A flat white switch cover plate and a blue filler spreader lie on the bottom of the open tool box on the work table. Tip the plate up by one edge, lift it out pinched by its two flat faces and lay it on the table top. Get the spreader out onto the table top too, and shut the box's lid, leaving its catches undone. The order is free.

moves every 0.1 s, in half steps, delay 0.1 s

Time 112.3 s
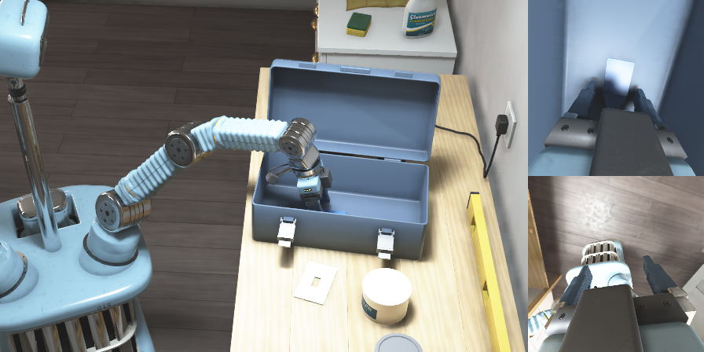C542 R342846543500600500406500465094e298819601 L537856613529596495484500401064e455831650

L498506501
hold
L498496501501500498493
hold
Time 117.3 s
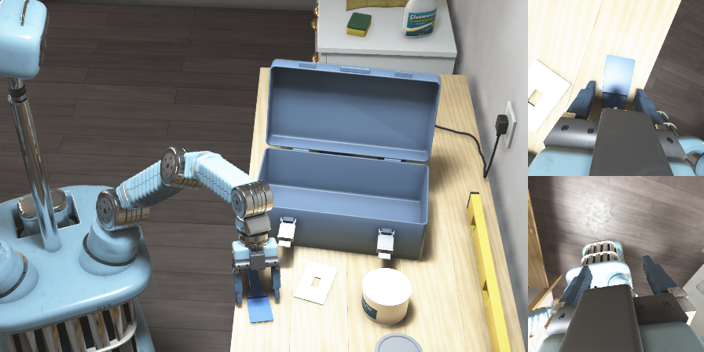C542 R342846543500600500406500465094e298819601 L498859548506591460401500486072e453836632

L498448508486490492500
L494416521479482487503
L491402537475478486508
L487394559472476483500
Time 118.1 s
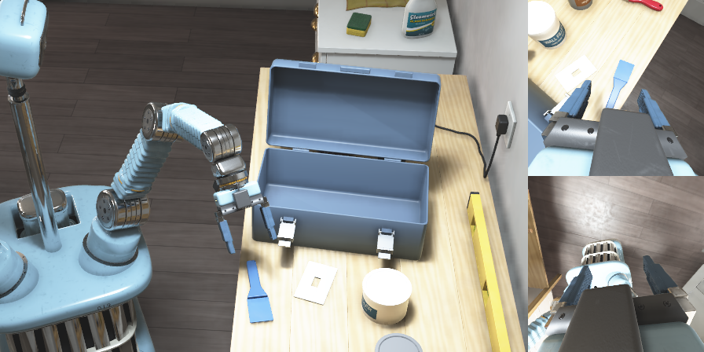C542 R342846543500600500406500465094e298819601 L495830565532574440408509462092e440821659

L488432605474478488500
L489438609475476486500
L489442609475476486500
L489444614475476486500e416506588
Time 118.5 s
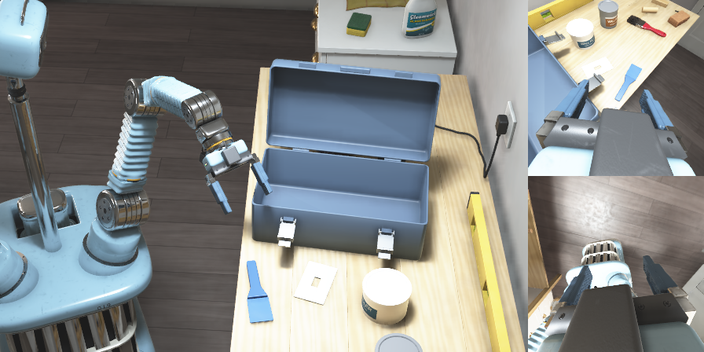C542 R342846543500600500406500465094e298819601 L493817585548559435416508446094e426818680

L491448614474476488500e416512580
L493450615474474488500
L493452617473474486500
L495454617473474486500
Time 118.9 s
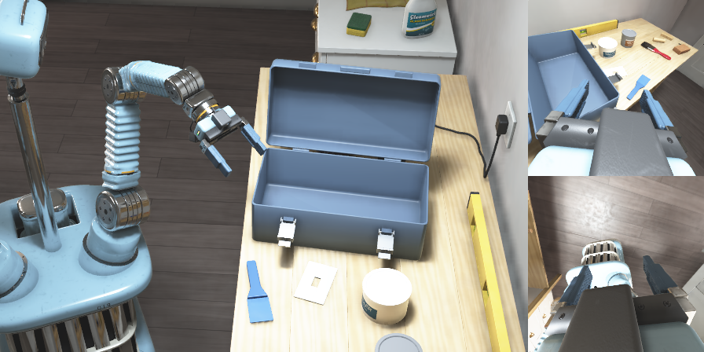C542 R342846543500600500406500465094e298819601 L492807608564542435428504431094e410820697

L496454620473474486500
L497454622474474488500
L500454621474474488500
L504454620473474486500
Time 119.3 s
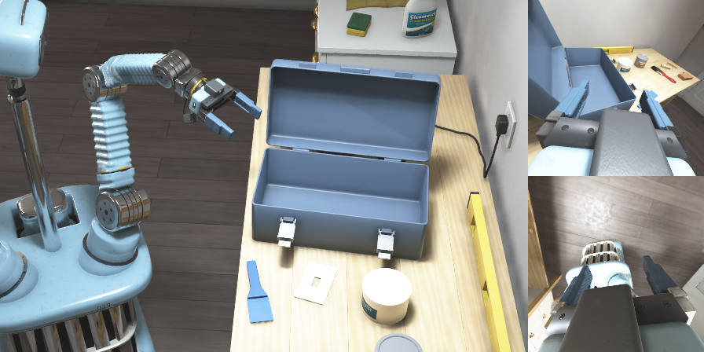C542 R342846543500600500406500465094e298819601 L491799631577524441441496420094e395826708

L509454619473474486500
L515456617471474485500
L523460607470474487500
L531470586474476488500
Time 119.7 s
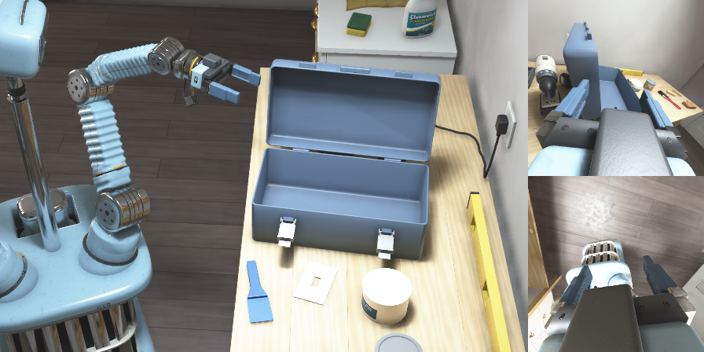C542 R342846543500600500406500465094e298819601 L493790654588506453454485412094e384831712

L534478562478478489500
L523488534
L509496513495494496500
hold
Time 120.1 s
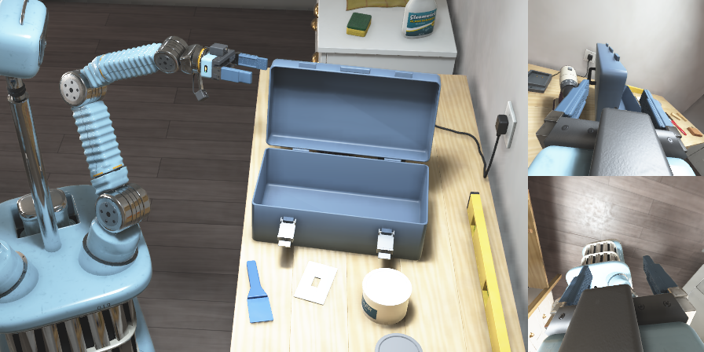C542 R342846543500600500406500465094e298819601 L499787665593495464464476410094e380831709

L498498499
hold
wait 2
L502498501
hold
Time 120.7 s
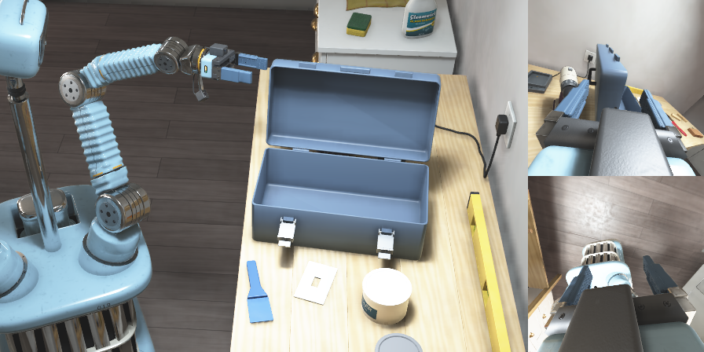C542 R342846543500600500406500465094e298819601 L499787665593495464464476410094e379831709

hold
hold
L520498497
L542498493
L564498488
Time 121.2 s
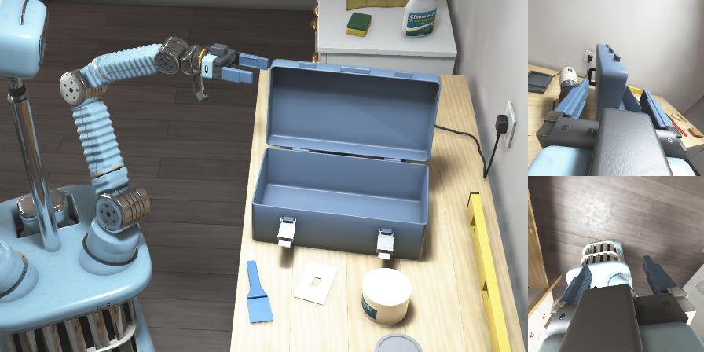C542 R342846543500600500406500465094e298819601 L500787664593495464464476410094e380830709

L567494484504500499500
L548490472514504496500
L519486464523506494500
L499482454531510493500
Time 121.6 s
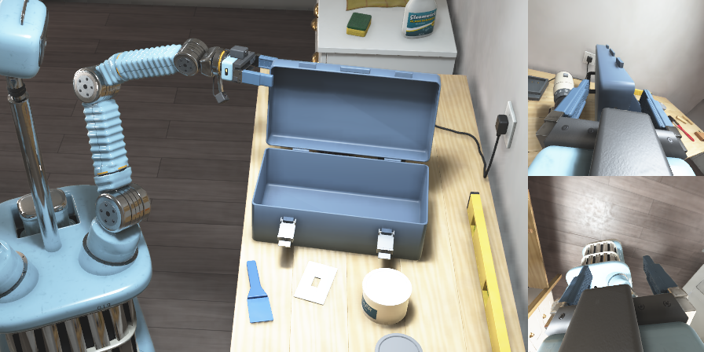C542 R342846543500600500406500465094e298819601 L512787661593496463463479409094e391826707

L493482446538510492500
L493486439540512493500
L493490439539510495500
L493494439537512494500
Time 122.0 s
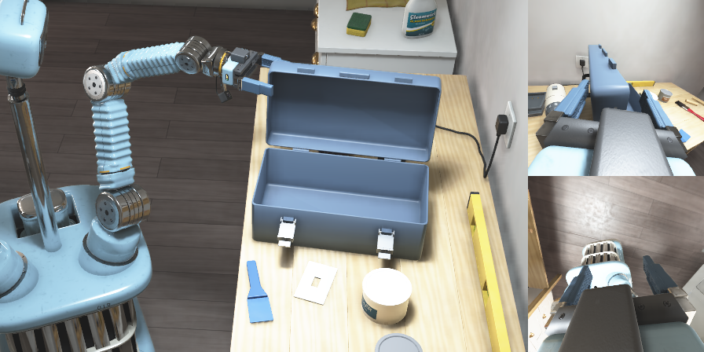C542 R342846543500600500406500465094e298819601 L511784651590501457457503410094e398825706

L493498439539512495500
L493504439538512497500
L494508442538510497500
L492510441538510497500
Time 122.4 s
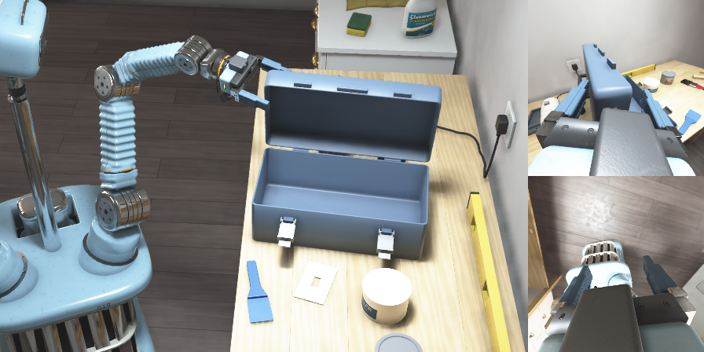C542 R342846543500600500406500465094e298819601 L510784639587511452451528418094e404823703

L492512443540510499500
L492516443540510499500
L493520446540510499500
L494524448540508499500
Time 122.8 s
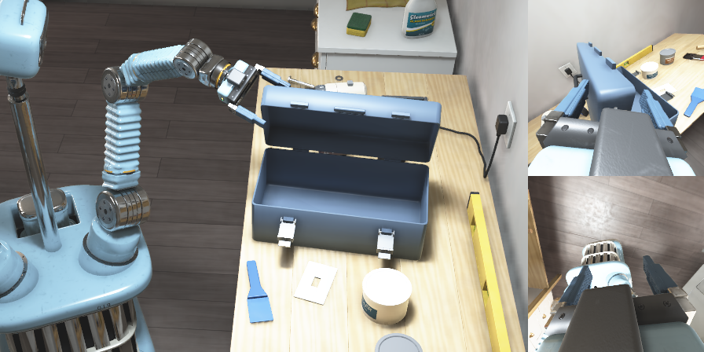C542 R342846543500600500406500465094e298819601 L509787627584523450446549432094e411821698

L494528450539508501500
L493530454539508501500
L492534456539508501500
L493536458539506501500
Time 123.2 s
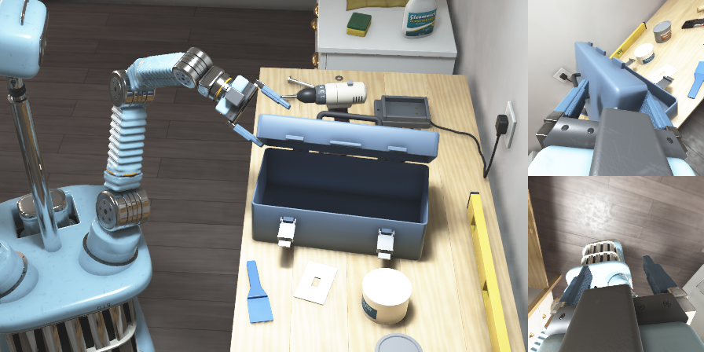C542 R342846543500600500406500465094e298819601 L508793616581537454442565451094e416819691

L495540459539506503500
L496542463539504503500
L498546466539504503500
L497548468541504504500
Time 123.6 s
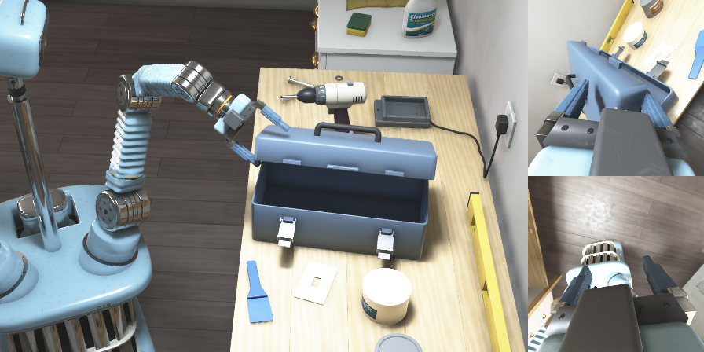C542 R342846543500600500406500465094e298819601 L507802608578550462439575473094e421817683

L498548472539504503500
L499544477534502504500
L499538483530502503500
L494528486530500498500
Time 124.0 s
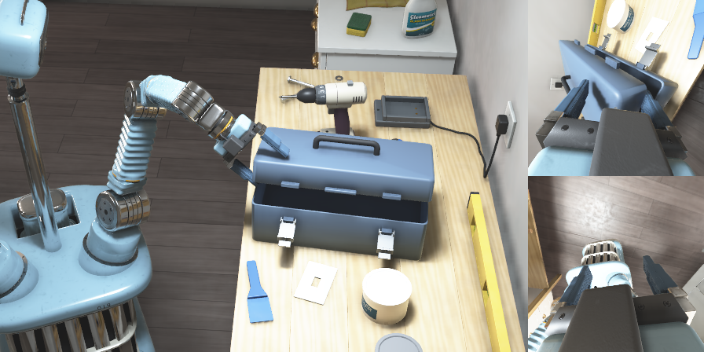C542 R342846543500600500406500465094e298819601 L506812602576560476437577495094e427817676

L489520488530500496500
L485510494520500496500
L485506500
L486502504
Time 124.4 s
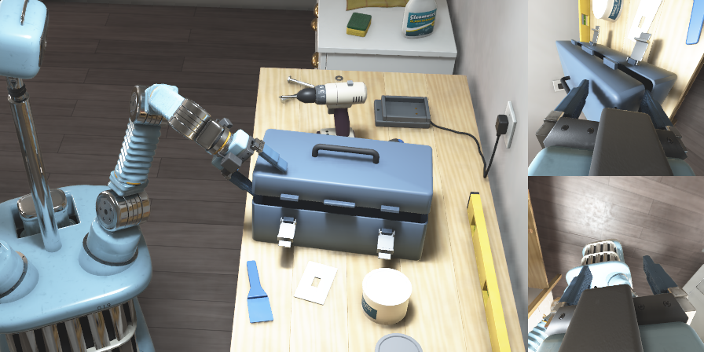C542 R342846543500600500406500465094e298819601 L505817600577563487438578510094e430818671

L488500505
L489502503
L489504503
L486504504
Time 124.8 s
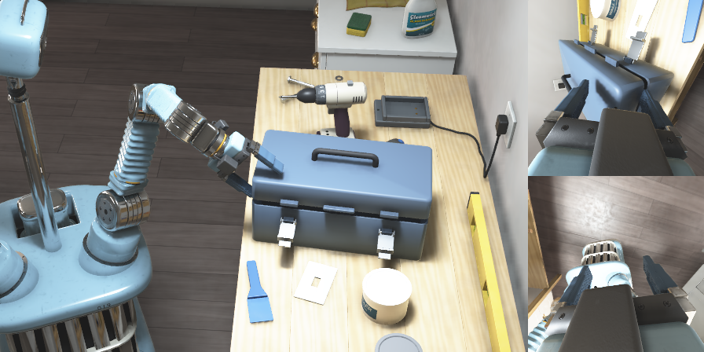C542 R342846543500600500406500465094e298818601 L503818600577563487438578510094e429817673

L482500505
L486498504
hold
hold
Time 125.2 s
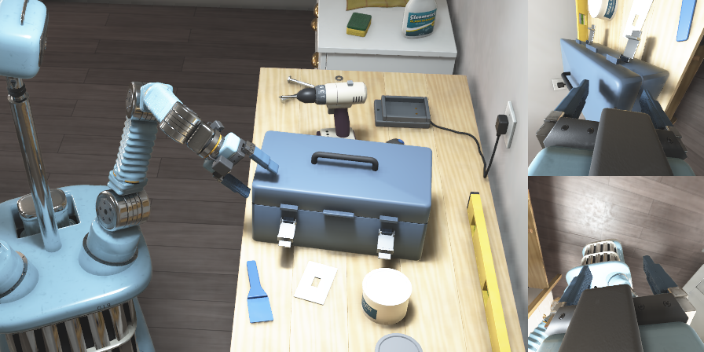C542 R342846543500600500406500465094e298818601 L500819601577563487438578510094e427817675

L476492505
L452484509
L425476513
L416474515
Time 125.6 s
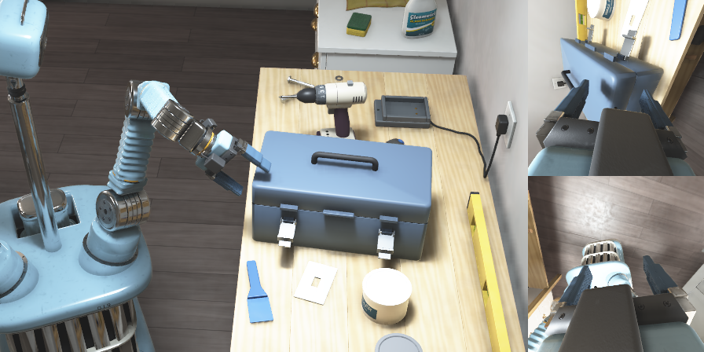C542 R342846543500600500406500465094e298819601 L495818601577563487438578510094e426817676

L423476513
L441480510
L469488507
L488494505
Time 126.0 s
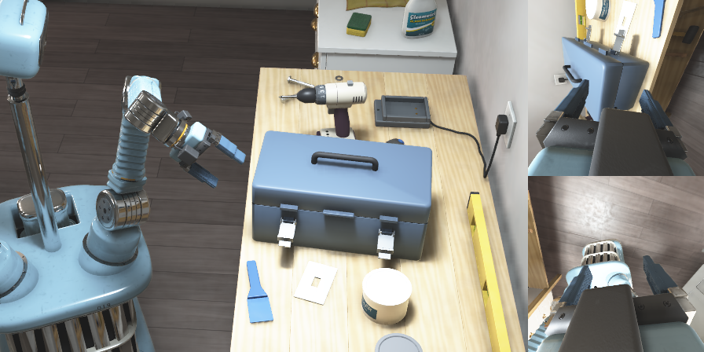C542 R342846543500600500406500465094e298819601 L481814604577563487438578510094e423817679

hold
hold
hold
hold
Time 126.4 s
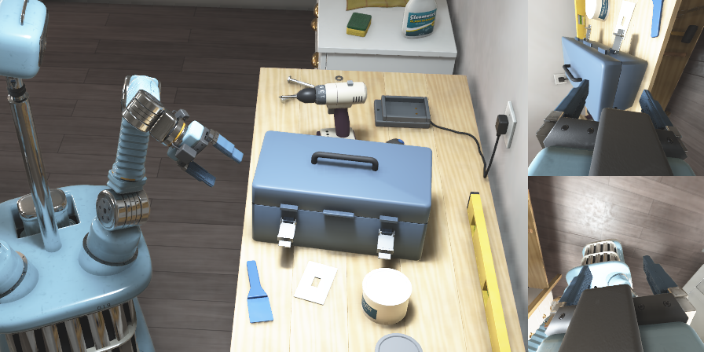C542 R342846543500600500406500465094e298819601 L481814604577563487438578510094e423817679

hold
hold
hold
hold
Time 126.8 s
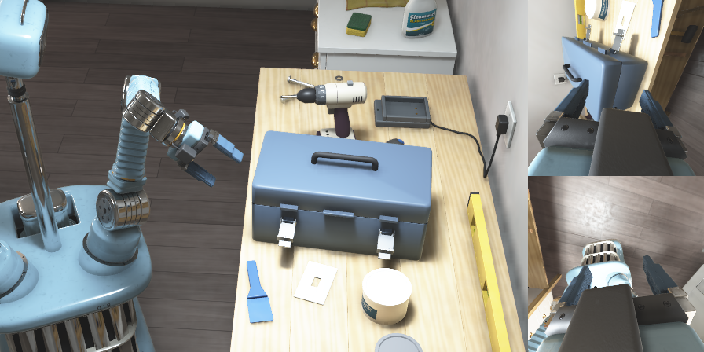C542 R342846543500600500406500465094e298819601 L481814604577563487438578510094e423817679

done
